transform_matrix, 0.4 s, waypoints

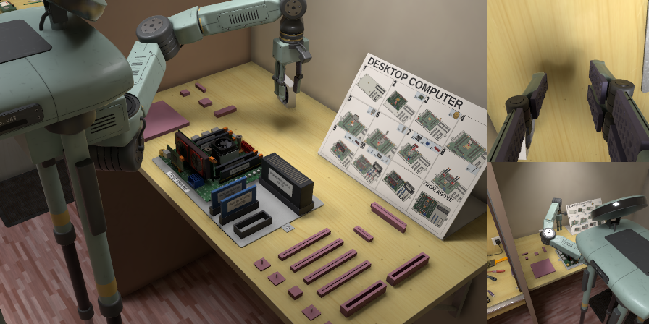R 766 37 990, -1 -1 -100, -99 15 1, 41. Base. Camera -156 -1000 1761, 48 65 -60, 80 -59 0
matrix: -0.152 -0.988 -0.009 0.766 -0.988 0.152 -0.009 0.037 0.011 0.008 -1.000 0.990; gripper: 0.041
base: 0.000 0.000 0.000

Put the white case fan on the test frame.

matrix: -0.222 -0.975 -0.004 0.866 -0.975 0.222 0.001 0.154 0.000 0.004 -1.000 0.979
